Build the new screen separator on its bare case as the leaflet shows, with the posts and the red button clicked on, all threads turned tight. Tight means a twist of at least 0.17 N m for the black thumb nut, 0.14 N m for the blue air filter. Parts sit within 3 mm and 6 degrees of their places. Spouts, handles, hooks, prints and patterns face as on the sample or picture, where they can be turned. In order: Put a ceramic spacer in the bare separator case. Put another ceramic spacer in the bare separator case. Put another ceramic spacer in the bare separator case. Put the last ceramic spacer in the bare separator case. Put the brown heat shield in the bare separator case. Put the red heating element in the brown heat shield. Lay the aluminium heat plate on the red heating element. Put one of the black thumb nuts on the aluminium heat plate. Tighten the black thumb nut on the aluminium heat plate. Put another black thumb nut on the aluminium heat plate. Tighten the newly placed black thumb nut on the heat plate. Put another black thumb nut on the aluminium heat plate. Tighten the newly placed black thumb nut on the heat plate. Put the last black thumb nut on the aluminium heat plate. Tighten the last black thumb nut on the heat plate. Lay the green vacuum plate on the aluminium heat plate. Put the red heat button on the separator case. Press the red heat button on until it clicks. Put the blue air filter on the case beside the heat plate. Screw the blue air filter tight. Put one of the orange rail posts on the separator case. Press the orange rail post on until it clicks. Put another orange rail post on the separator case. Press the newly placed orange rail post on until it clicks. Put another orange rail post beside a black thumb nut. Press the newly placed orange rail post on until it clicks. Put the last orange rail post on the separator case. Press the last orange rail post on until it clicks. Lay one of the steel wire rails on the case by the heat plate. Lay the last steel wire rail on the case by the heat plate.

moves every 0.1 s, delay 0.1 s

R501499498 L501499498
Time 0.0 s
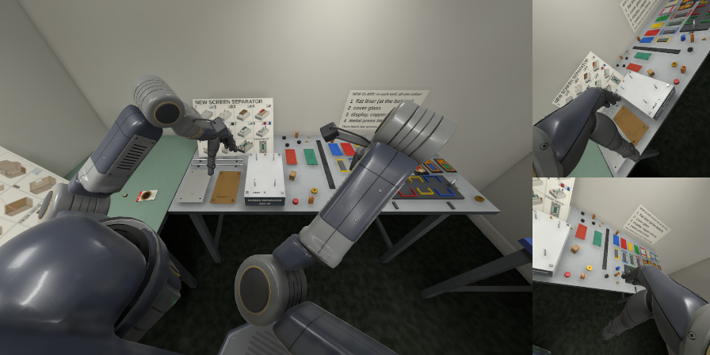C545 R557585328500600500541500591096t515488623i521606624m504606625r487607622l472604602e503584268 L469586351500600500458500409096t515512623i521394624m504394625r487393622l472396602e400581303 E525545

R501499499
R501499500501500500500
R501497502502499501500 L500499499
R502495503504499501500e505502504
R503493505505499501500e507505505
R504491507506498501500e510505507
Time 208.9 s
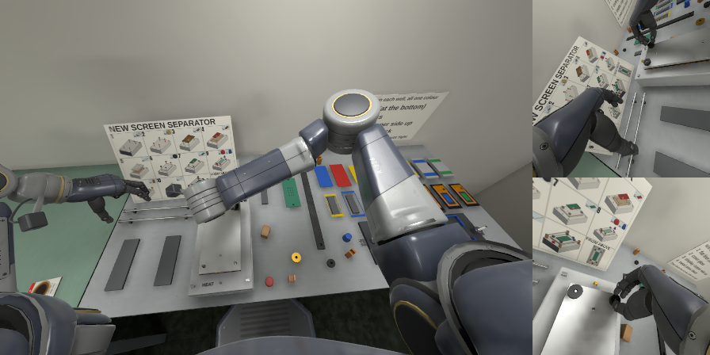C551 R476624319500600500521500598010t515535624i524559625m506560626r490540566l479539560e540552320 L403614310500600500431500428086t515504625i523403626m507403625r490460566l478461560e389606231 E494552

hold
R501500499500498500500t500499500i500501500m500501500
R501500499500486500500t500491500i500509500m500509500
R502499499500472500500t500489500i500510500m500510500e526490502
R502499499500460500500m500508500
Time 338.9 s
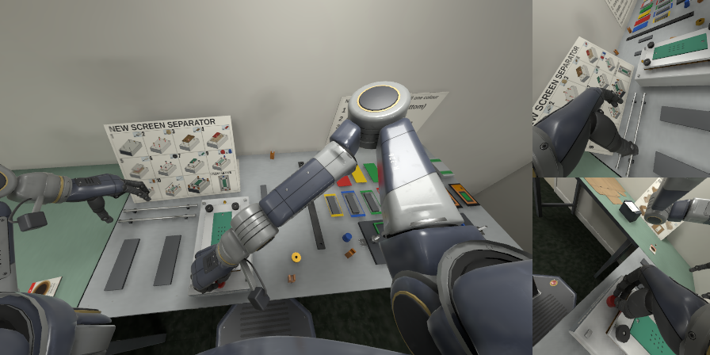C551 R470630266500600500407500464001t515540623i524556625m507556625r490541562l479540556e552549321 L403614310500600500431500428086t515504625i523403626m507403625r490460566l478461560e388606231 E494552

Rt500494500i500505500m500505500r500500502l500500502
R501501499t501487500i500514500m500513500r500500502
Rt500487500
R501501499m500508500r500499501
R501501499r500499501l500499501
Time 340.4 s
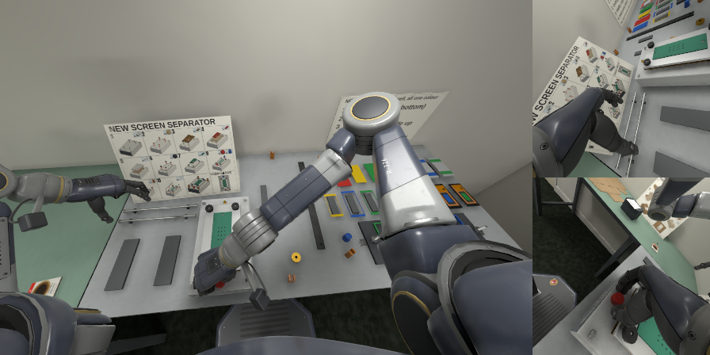C551 R471635267500600500407500464032t515523624i524570625m507570625r490540566l479539560e552554321 L403614310500600500431500428086t515504625i523403626m507403625r490460566l478461560e389606231 E494552

Rt500504500i500497500m500496500
Rt500511500i500490500m500490500
Rt501503500i499499500m500499500r500500499l500500499
Rt500501500i499499500m500498500r500501500l500501500
Rt500502499i499499500m499498499
Rt500504499i500497500m499496499r500500499l500500499
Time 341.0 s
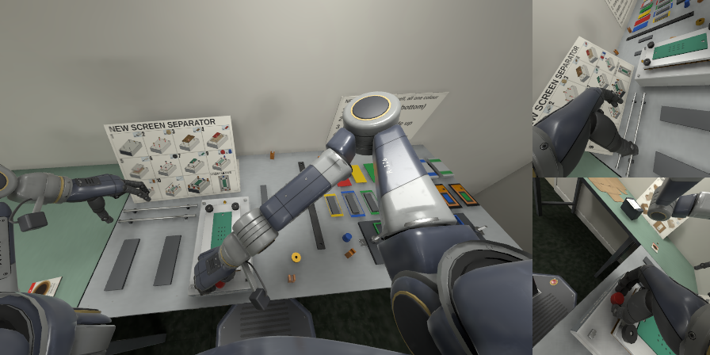C551 R471635267500600500407500464023t515528624i523566625m507566625r490540566l479539559e552554321 L403614310500600500431500428086t515504625i523403626m507403625r490460566l478461560e389606231 E494552

Rr500500497l500500498
R501498499l500500497
R501497499r500500497
R501496499
R501496499
Rr500501499
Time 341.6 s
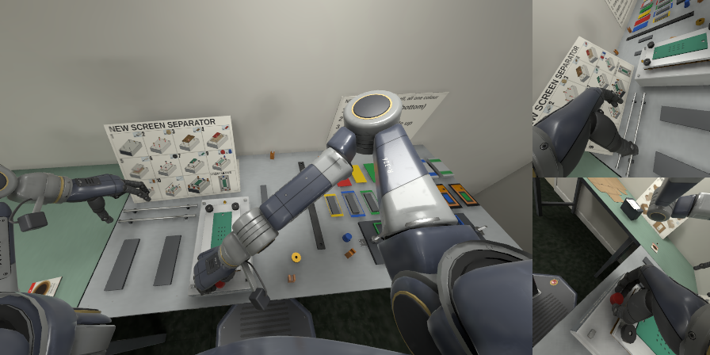C551 R471634266500600500407500464020t515529624i524565625m506564625r490540562l479540556e552553321 L403614310500600500431500428086t515504625i523403626m507403625r490460566l478461560e389606231 E494552

Rl500500499
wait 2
R501499499t500501500
R501498499t500499500m500501500l500500501
R501493499t500498500i500502500m500502500
R502489499t500497500i500504500m500503500
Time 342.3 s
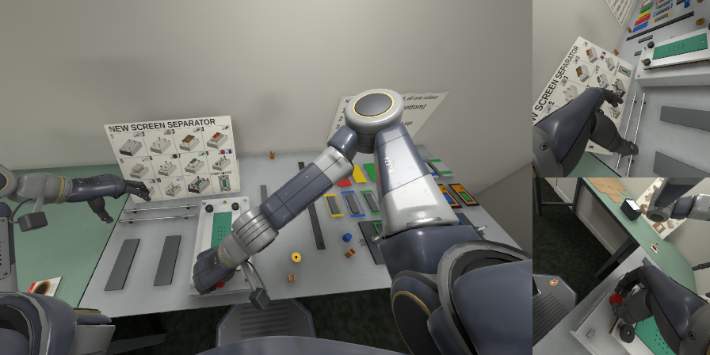C551 R471633267500600500407500464019t515529624i524564625m506563625r490541561l478540556e552552321 L403614310500600500431500428086t515504625i523403626m507403625r490460566l478461560e389606231 E494552

R502487499t500496500i500506500m500506500r500500502l500500501
R501487499t500496500r500499503l500500502e501485498
R501492499r500499503
Rr500500502l501500502
Rr500500502
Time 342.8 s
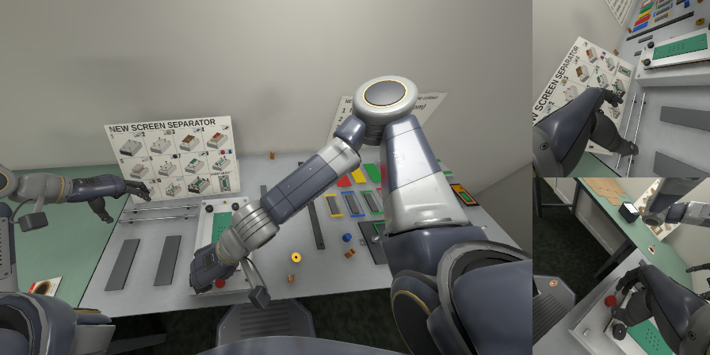C551 R471628267500600500407500464030t515525624i524570625m506569625r490541563l478539558e553546320 L403614310500600500431500428086t515504625i523403626m507403625r490460566l478461560e389606231 E494552

R501499499
hold
Re505516502
Re511532504
R501500499e510540502
Re510542500
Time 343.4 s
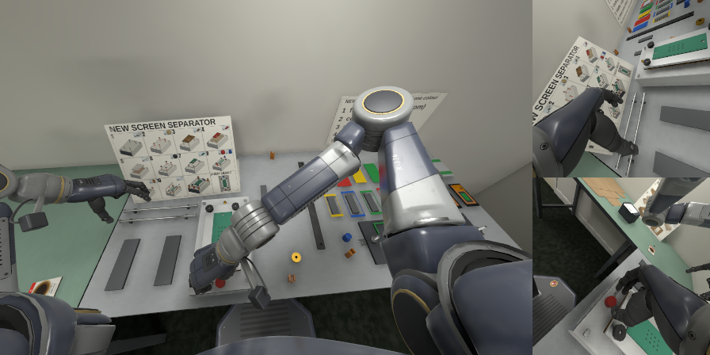C551 R471628267500600500407500464031t515524624i524570625m506570625r490540566l479539559e555553321 L403615310500600500431500428086t515504625i523403626m507403625r490460566l478461560e389606231 E494552

Re510541498
Re509540496
Re506540493
Re504541490
Re503540488
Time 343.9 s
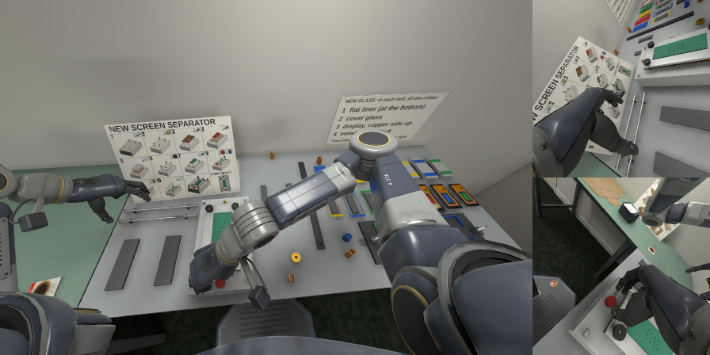C551 R471628266500600500407500464031t515524624i524570625m506570625r490540566l479539559e560575320 L403614310500600500431500428086t515504625i523403626m507403625r490460566l478461560e389606231 E494552

Re502532489
hold
hold
hold
R505497501t500496500i500503500m501504500
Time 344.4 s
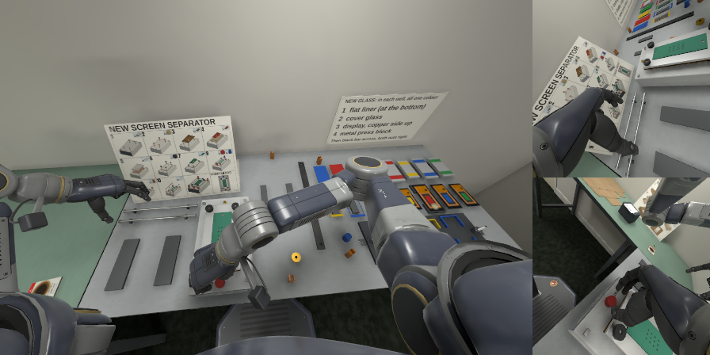C551 R471628267500600500407500464031t515524624i524570625m506570625r490540566l479539559e561588316 L403614310500600500431500428086t515504625i523403626m507403625r490460566l478461560e389606231 E494552

R512494503t500494500i500506500m501506500
R523492506i500505500
R533491510
R542493514
R548497516500500499500
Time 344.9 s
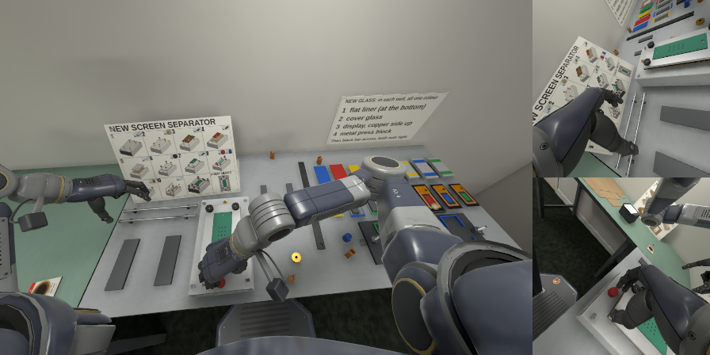C551 R480624270499600500407500464042t514519624i524576625m507576625r490540566l479539559e573587314 L403614310500600500431500428086t515504625i523403626m507403625r490460566l478461560e389606231 E494552

R551502517
R552506517
R551508517e559494448
R551510517e550492444
R551510517e541493442
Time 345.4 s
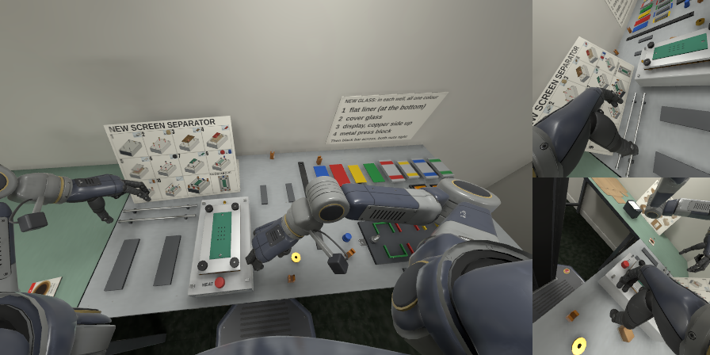C551 R506626279500600500406500465042t514518624i524576625m507576625r490540566l479539559e606585292 L403614310500600500431500428086t515504625i523403626m507403625r490460566l478461560e388606231 E494552

R551510518e533494442
R551510518e523493447
R551510518e516494453
R551510518e511494460
R550510518e508494467
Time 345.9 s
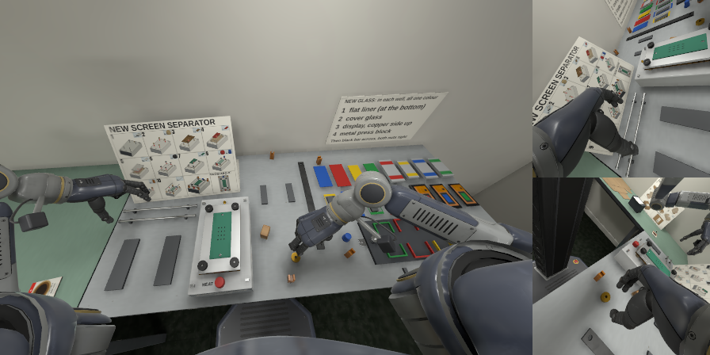C551 R534632290500600500406500465042t514518624i524576625m507576625r490540566l479539559e623582262 L403614310500600500431500428086t515504625i523403626m507403625r490460566l478461560e388606231 E494552

R550510518e505495474
R550510517e502496482
R547511516e501498488
R542512514e501498492
R531512511e500501497
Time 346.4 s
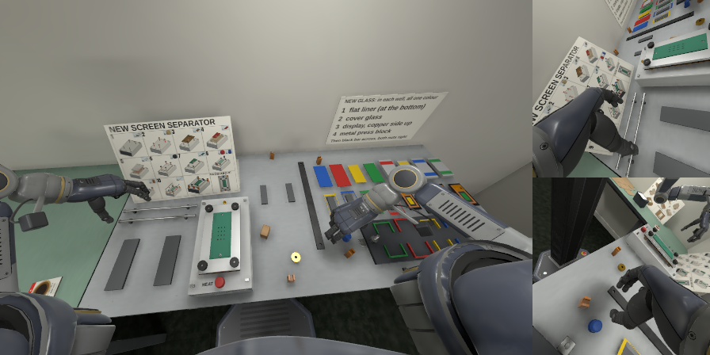C551 R561637299500600500406500465042t514518624i524576625m507576625r490540566l479539559e625580248 L403614310500600500431500428086t515504625i523403626m507403625r490460566l478461560e388606231 E494552

R520512507e500502500
R510509503e500501501
R503505500
R500502499
hold
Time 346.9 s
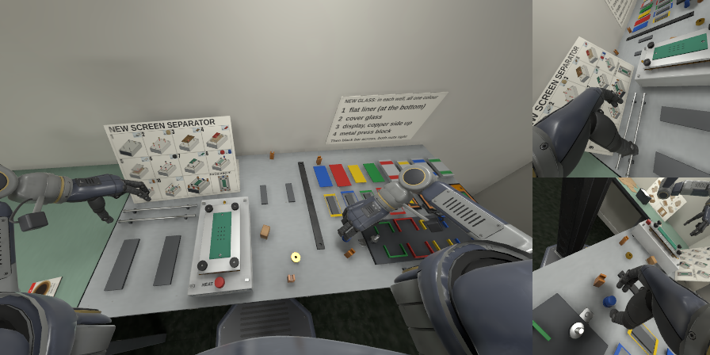C551 R571642303500600500407500464042t514518624i524576625m507576625r490540566l479539559e624581247 L403614310500600500431500428086t515504625i523403626m507403625r490460566l478461560e388606231 E494552

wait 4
R499499499
hold
hold
hold
R500504499t501504500i500496500m500496500
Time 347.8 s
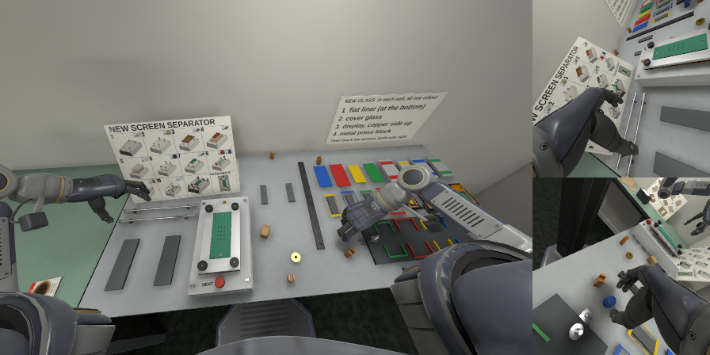C551 R571643303500600500407500464042t514518624i524576625m507576625r490540566l479539559e625581247 L403614310500600500431500428086t515504625i523403626m507403625r490460566l478461560e388606231 E494552

R500509499
R500514500t500504500i500495500m500496500
R500517500t500503500i500496500m500496500
R500514499i500496500m500496500
R500507499t500502500i500496500m500496500
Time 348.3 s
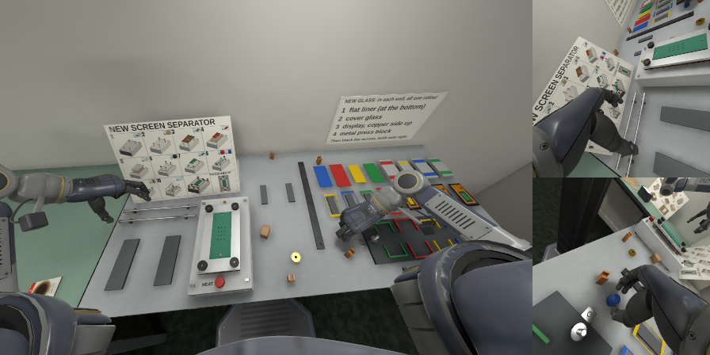C551 R571647303500600500407500464034t515522624i524571625m507571625r490540566l479539559e624584248 L403614310500600500431500428086t515504625i523403626m507403625r490460566l478461560e388606231 E494552

R501503499t500503500i500496500m500496500
Ri500496500m500496500
Rt500503500i500496500m500496500
Ri500495500m500496500
Rt500503500i500495500m500496500
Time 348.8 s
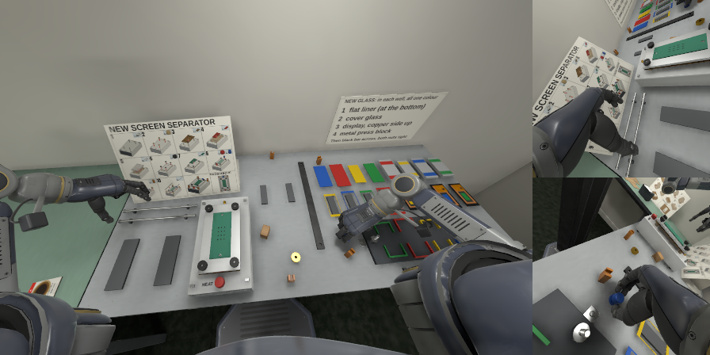C551 R571651303500600500407500464023t515526624i524564625m507564625r490540566l479539559e623585247 L403614310500600500431500428086t515504625i523403626m507403625r490460566l478461560e388606231 E494552

Ri500495500m500496500
Rt500503500i500495500m500496500
R500498499t500498500i500499500m500496500
R499495500t500503499i500498499m499499499
R497490500t501511497i499496498m499497498r500500498l500500498
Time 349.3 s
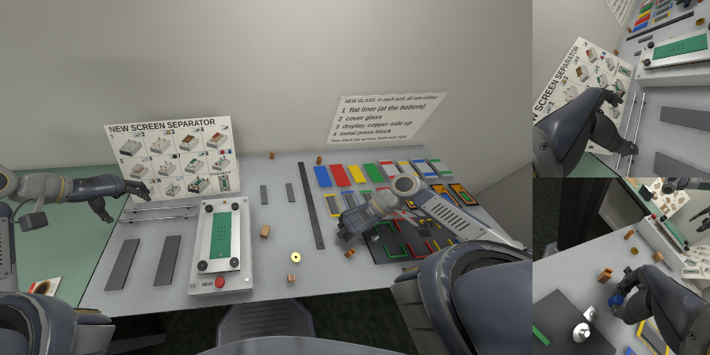C551 R571650303500600500407500464017t515527624i524558626m507559625r490540566l479539559e623585247 L403614310500600500431500428086t515504625i523403626m507403625r490460566l478461560e388606231 E494552

R493483501t501516497i499494498m499496498r500500497e503492504
R485476503t501512497l501500497e503489510
R474472505500499500500i499493498m500495498r500500497e502490518
R465472507500498501500t501511497r500500497l501501498e500493526
R458477509500498501500m500494497l500500498e496497535
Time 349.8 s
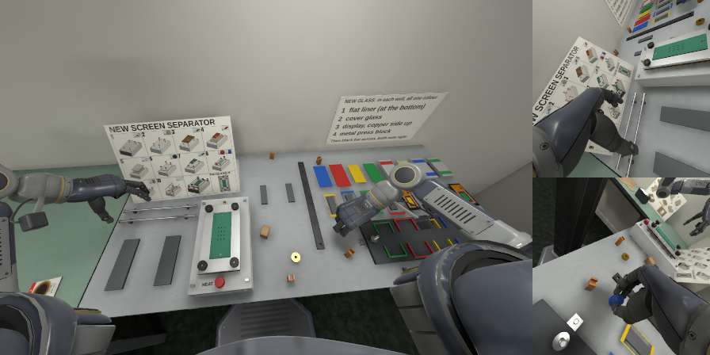C551 R564640305501600500407501464014t515530624i524558625m506559625r490540562l479539556e624581252 L403614310500600500431500428086t515504625i523403626m507403625r490460566l478461560e388606231 E494552

R454483510500497500500t501512496i498493497r500500497l500500498e493498541
R452487511t501513496l500500498e489498545
R451489510500498500500t501514496i498493497r500501497l500501498e484499547
R451489510501497501500t501515496i498492497m500493497l500501498e480500546
R451489511501497501500e476498546
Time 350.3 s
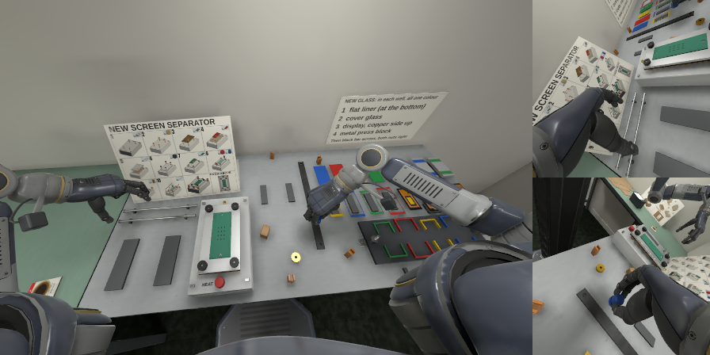C551 R539631310501600500409500460013t515530624i524558625m506559625r491540558l479540553e619579275 L403614310500600500431500428086t515504625i523403626m507403625r490460566l478461560e388606231 E494552

R451490511r499501499l500501499e472496545
R451490511500498500500l500501499e468496544
R451489511500497500500e464495542
R450489511500497501500r500501499e460494539
R450489511501498501500e459493534
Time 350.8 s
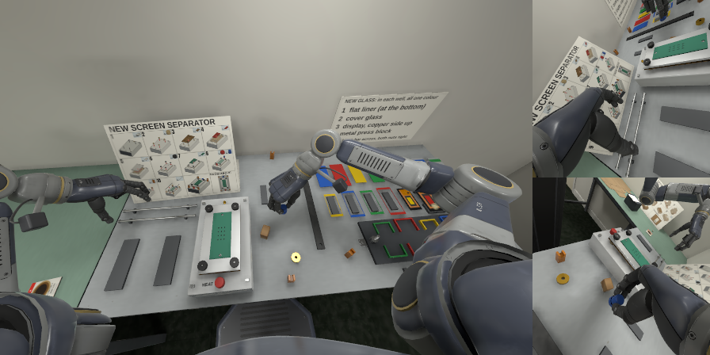C551 R512625317501600500411501455013t515530624i523558625m506559625r490542557l478542551e603577300 L403614310500600500431500428086t515504625i523403626m507403625r490460566l478461560e388606231 E494552

R451490510501498501500e457493530
R452490510501497500500e454493527
R452492510e453493523
R452495511500498501500e452496518
R455501510500497501500e453501513
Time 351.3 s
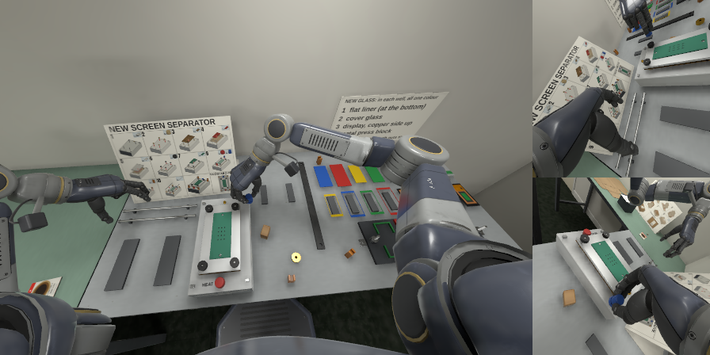C551 R484620323501600500413501451013t515530624i523558625m506559625r490542556l478542551e578572316 L403614309500600500431500428086t515504625i523403626m507403625r490460566l478461560e389606231 E494552

R461510508e459504508
R470516507501499501500e468506504
R482517504501499501500
R491515501
R498510500
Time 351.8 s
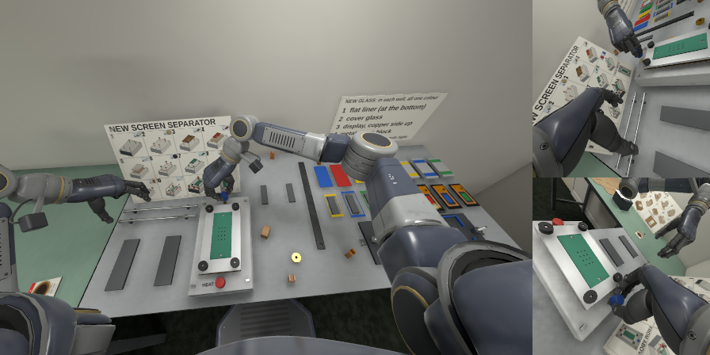C551 R465626328500600500415500448013t515530624i523558625m506559625r490542556l478542551e559574320 L403615309500600500431500428086t515504625i523403626m507403625r490460566l478461560e389606231 E494552

R501505500
hold
hold
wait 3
R502499499
hold
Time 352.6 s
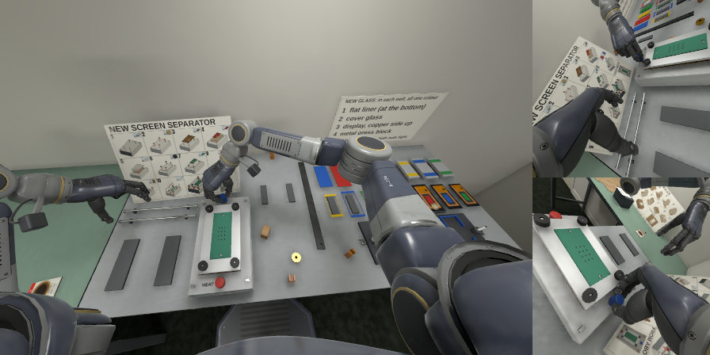C551 R464629328500600500415500448013t515530624i523558625m506559625r490542556l478542551e557576320 L403615309500600500431500428086t515504625i523403626m507403625r490460566l478461560e389607231 E494552

hold
R502500498
R502502497
R502504497
R501504498
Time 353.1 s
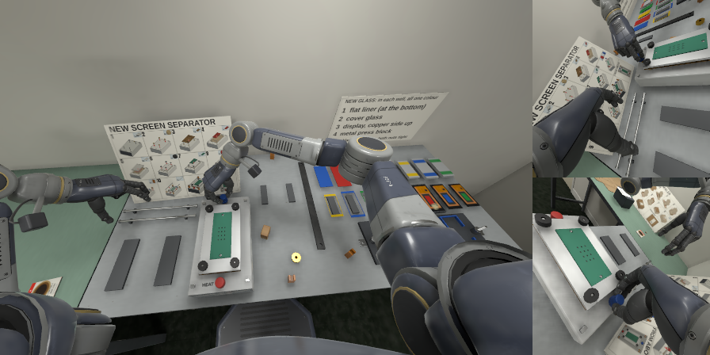C551 R464629328500600500415500448013t515530624i523558625m506559625r490542556l478542551e558576319 L403615309500600500431500428086t515504625i523403626m507403625r490460566l478461560e389607231 E494552

R501505498
R501505499500502499500
R501503499499512499500
R501501499500523500500e518495499
R501500499500524501500
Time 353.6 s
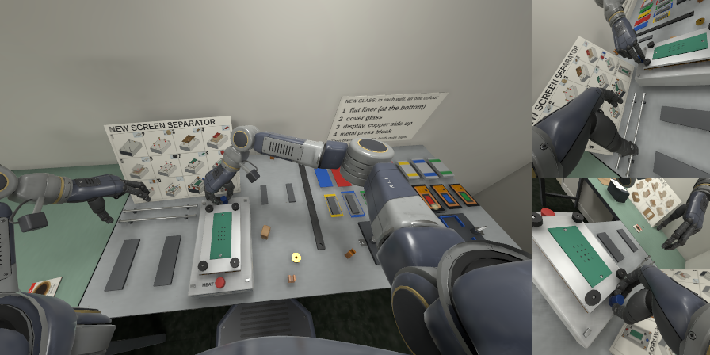C551 R464632327501600500409501459013t514530624i523557625m506559624r490542556l478542551e559578319 L403615309500600500431500428086t515504625i523403626m507403625r490460566l478461560e389607231 E494552

R501500499500520501500
R501500499500517500500
R501500499500516500500
R501500499500516500500e506488501
R501500499500516500500
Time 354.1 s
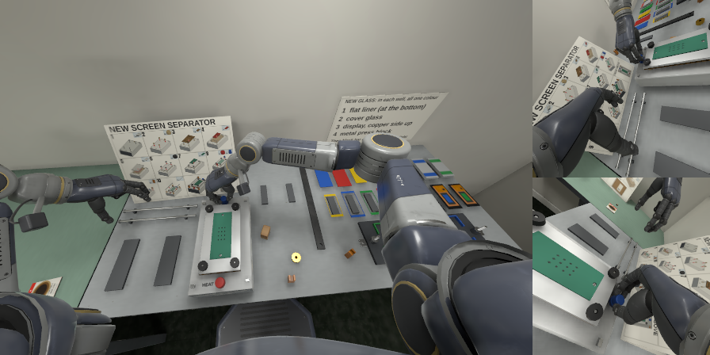C551 R464632327500600500400500493013t514530624i523557625m506559625r490542556l478542551e566574319 L403615309500600500431500428086t515504625i523403626m507403625r490460566l478461560e389607231 E494552

R501500499500516500500
R501500499500516500500
R501500499500516500500
R501500499500516500500t504516495r500501500e499490501
R501500499500516500500
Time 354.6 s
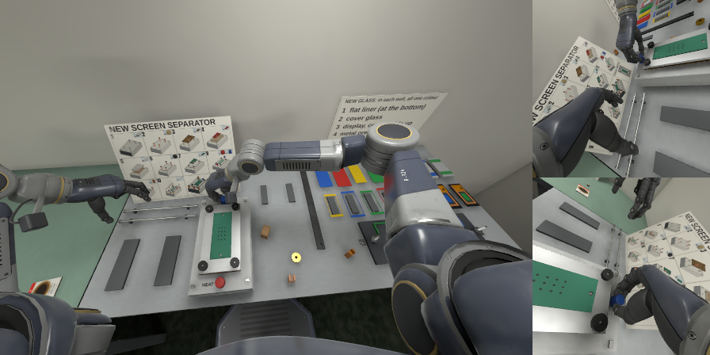C551 R464632328500600500403500523013t513530624i523557625m506559625r490542556l478542551e567568320 L403615309500600500431500428086t515504625i523403626m507403625r490460566l478461560e389607231 E494552

R501501499500517500500
R502501499500523500500e492497502
R501500499500526500500
R501500500500518500500
R501500499500507500500
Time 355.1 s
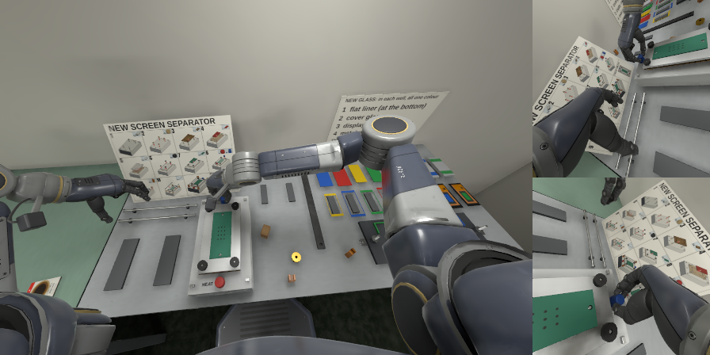C551 R464631328500600500419500558013t514530624i523557625m506560625r490543556l478542551e564564320 L403614310500600500431500428086t515504625i523403626m507403625r490460566l478461560e389606231 E494552

hold
hold
Rt503511497i499494498m500494498
R501499499t501504499i500498499m500498499
R502496499t500499500i500501500m500501500
R502494499t500498500i500502500m500502500
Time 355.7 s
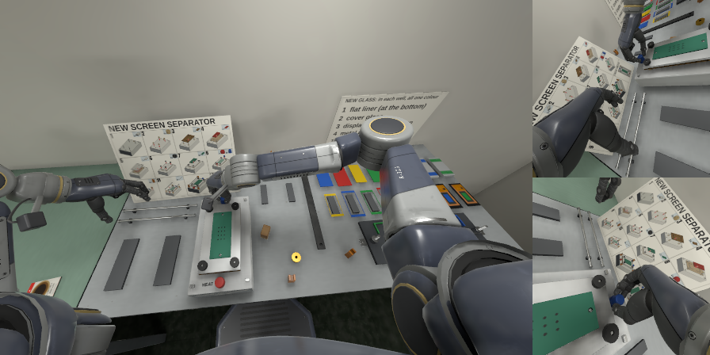C551 R464631328500600500420500560015t514530624i524558625m507560625r490543556l478542551e563565320 L403614309500600500431500428086t515504625i523403626m507403625r490460566l478461560e389606231 E494552

R502491499t500497500i499503500m500503500
R503490499
R503491499t500499500
R502492499t500501500i500504500m500502500r500500503l500499501
Rm500502500r500498506l501498505
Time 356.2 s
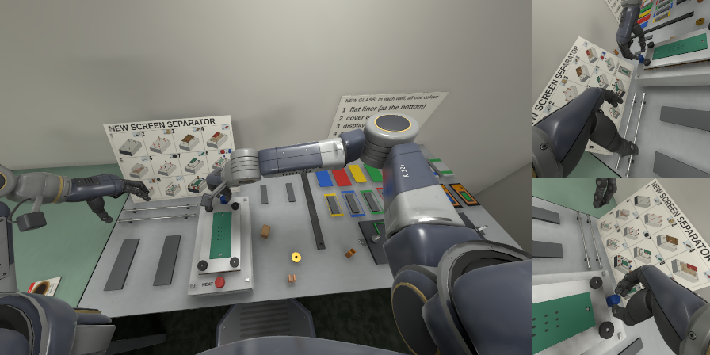C551 R465627328500600500420500560021t514527624i523562625m507564625r490543556l478542551e564563321 L403614309500600500431500428086t515504625i523403626m507403625r490460566l478461560e388606231 E494552

Rt501500501i501503500r500499504l500499504
Ri501502500m500501500r500498505l501498504
Rr500498504l501498503
R501499499500498500500t500505500i500496500m500496500r500499504l500499504
R501499499500487500500t500506500m500495500
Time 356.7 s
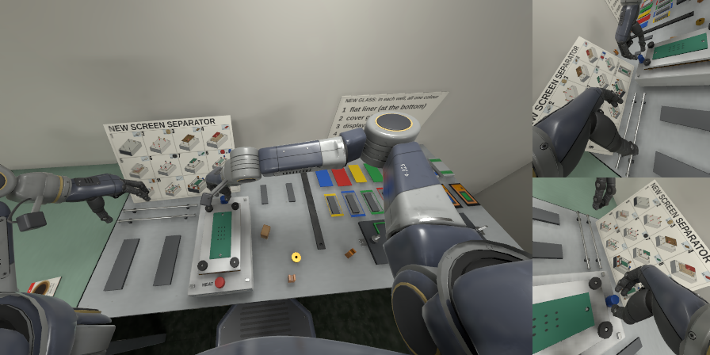C551 R465626328500600500420500560024t515527625i524566625m507566625r490540564l479539557e564563320 L403614309500600500431500428086t515504625i523403626m507403625r490460566l478461560e388606231 E494552

R502500499500476500500t500506500i500496500m500495500l500501502e509494498 Le501500501
R502500500500470500500t500504500i500496500m500496500r500500501e508492499
R501499500500468500500t501512497i499495499m499495498r500500499l501500499
R501499500500466501500t500502500i500497500m500498500r500500501l501500500
R501499500500464501500t501512496i499495498m500494498r500500499l500500499e498532498
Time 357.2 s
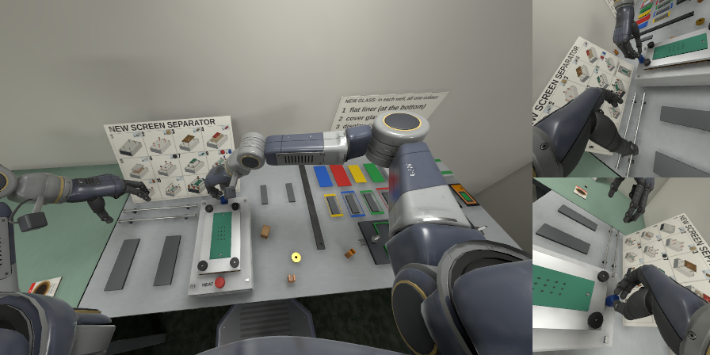C551 R465627328501600500401501516004t516539623i523558625m506558624r490540565l479539559e567562320 L403614310500600500431500428086t515504625i523403626m507403625r490460566l478461560e389607231 E494552

R501499500500463500500t499496501i500500501m500501501e488540497
R501500499500460500500r500500501l500500501
R501501498500456500500r500500501l500500501
R500499499501453500500
R500499499501453500500e451493502
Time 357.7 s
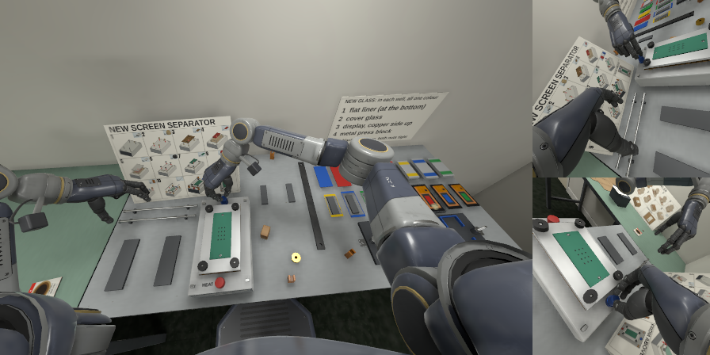C551 R465627328501600499417500444007t515536624i523558626m506558625r490540566l479539560e558577319 L403615309500600500431500428086t515504625i523403626m507403625r490460566l478461560e389607231 E494552

R501499499500458500500
R501499500500465500500
R502504499500478501500
R502509499
R502509500501509500500
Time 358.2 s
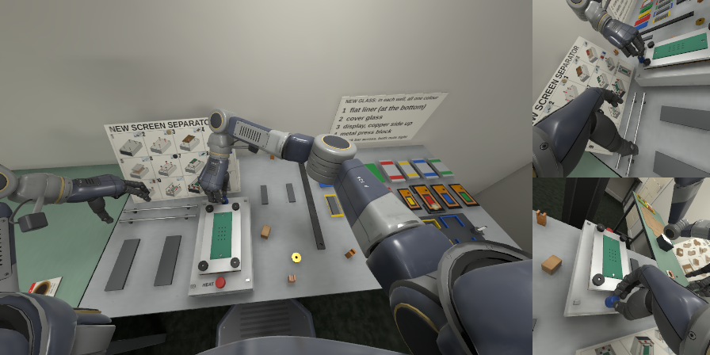C551 R465627328500600499464499407007t515536624i523558626m506558625r490540566l479539560e538575318 L403615309500600500431500428086t515504625i523403626m507403625r490460566l478461560e389607231 E494552

R502505500501525499500e527507503
R503504500500540499500e545508503
R503504500500550499500e552507501
R502503500500552500500t502498501e550503498
R502503499500549501500t503498501i500500499m501498500
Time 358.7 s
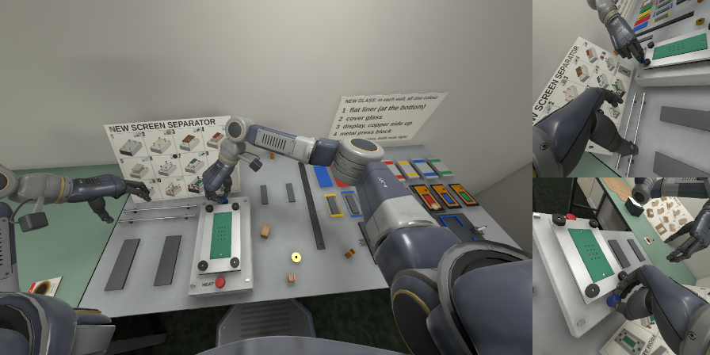C551 R465629328501600500417501445007t513537624i524558626m506560626r490540566l479539560e554577320 L403614310500600500431500428086t515504625i523403626m507403625r490460566l478461560e389607231 E494552

R502503499500545500500
R502503498500541500500t503497501
R503503498500538500500m500497499e512498498
R503503497500538500500e506509497
R502504497500539500500m499497499
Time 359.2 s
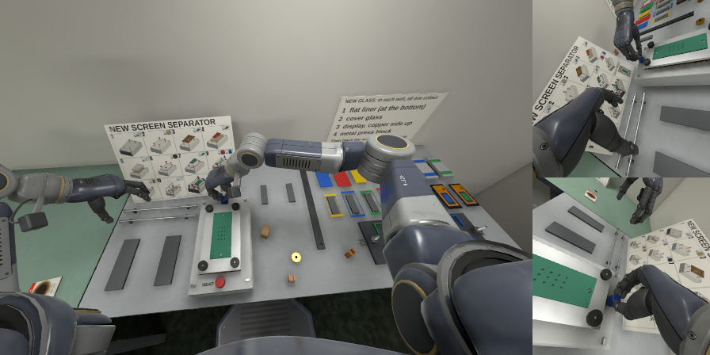C551 R465629328501600500402501520008t515536624i524559625m507560626r490540566l479539560e568574319 L403615310500600500431500428086t515504625i523403626m507403625r490460566l478461560e389607231 E494552

R502504497500539500500i500499500m499496499
R502503497500541500500t503497501e480506502
R501503497500546500500m499496498
R501503497500551500500t502497501e459507502
R501503497500554501500
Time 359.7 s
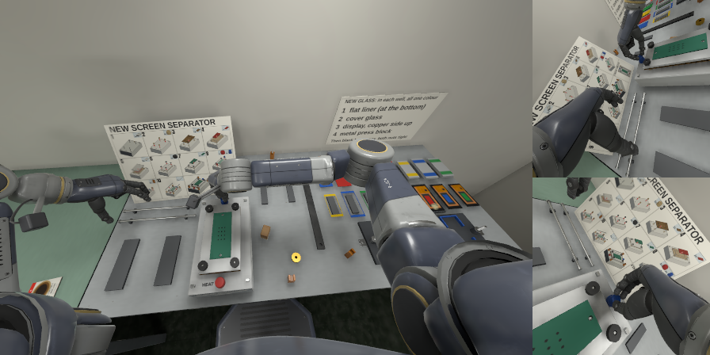C551 R465629328501600499445501584008t516535624i524559625m506559626r490540566l479539560e560578319 L403615310500600500431500428086t515504625i523403626m507403625r490460566l478461560e389607231 E494552

R500503497501553500500m500497499e447508495
R500503497501546500500
R500501497501535500500m501497499
R500496497500519500500i500499501
R500492498500502500500
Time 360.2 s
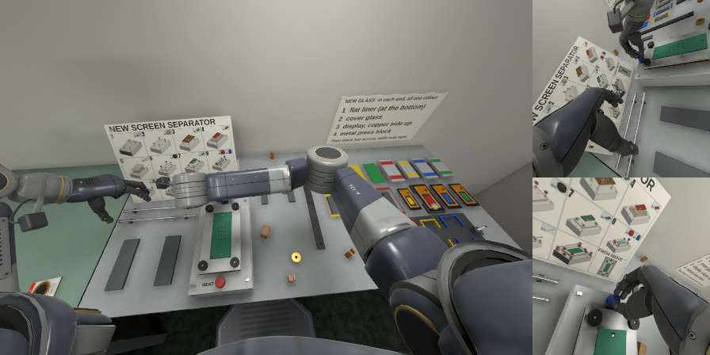C551 R465629328501600500523500597009t516534625i524558625m506559626r490540566l479539560e536581317 L403614310500600500431500428086t515504625i523403626m507403625r490460566l478461560e389607231 E494552

R500493498500483501500t500499500i500499500e516491506
R501497499500467501500t498502500m500500499e532496507
R502499499500456501500t498502499i500501499m500502501
R502499499500449501500i500501500m500503501
R502499499500447501500e552495501
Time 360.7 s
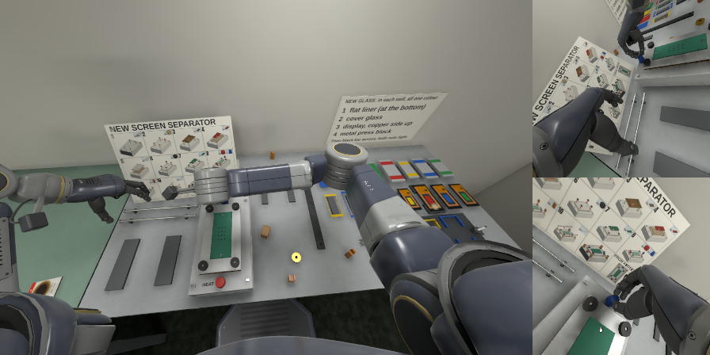C551 R465627328501600500471500596008t515535625i524558625m507557625r490540566l479539560e547580319 L403614310500600500431500428086t515504625i523403626m507403625r490460566l478461560e389607231 E494552

R502499499500448501500
R501499499499452500500e533490498
R501499500499457500500e520472502
R501499500500460501500e513467503
R501498501500463502500e506485501
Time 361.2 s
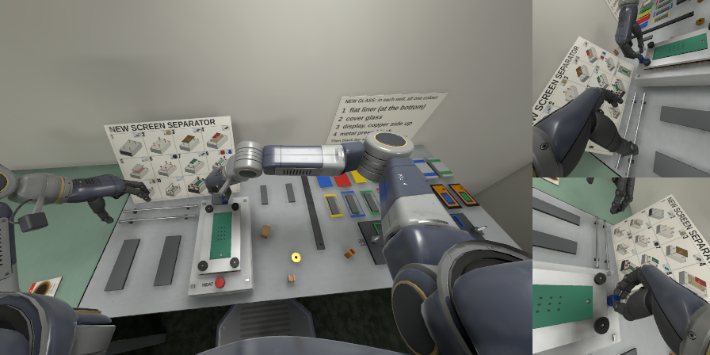C551 R465627327502600500407502536008t515535624i524558626m507558625r490540566l479539560e567573319 L403615309500600500431500428086t515504625i523403626m507403625r490460566l478461560e389607231 E494552

R501498501499465501500
R501499501499463501500
R500500500500459501500
R500500499500456501500e471511502
R501499499500452500500
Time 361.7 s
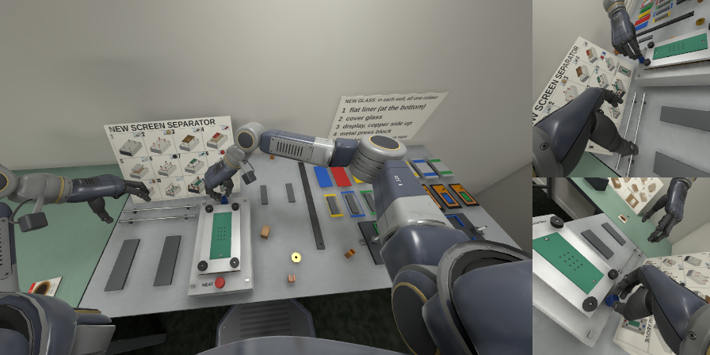C551 R465627328501600500406500466008t515535624i524558626m507558625r490540566l479539560e564575319 L403614309500600500431500428086t515504625i523403626m507403625r490460566l478461560e389607231 E494552

R501499500501448500500
R500500499500452501500e448494499
R500499499500460500500
R501503499501475500500
R502509499
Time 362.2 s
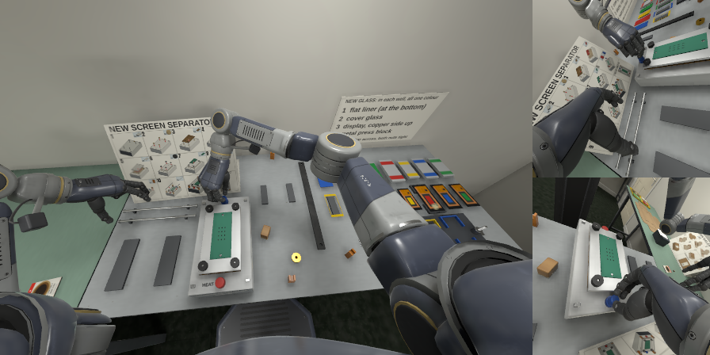C551 R465627328500600500462500408008t515535624i524558626m507558625r490540566l479539560e540574319 L403615309500600500431500428086t515504625i523403626m507403625r490460566l478461560e389607231 E494552

R503509499500510500500
R503505500501527499500e531507503
R503505501501542499500m500501502e547507503
R503505501500551499500t501501500e553507500
R503503500500551500500e548502498
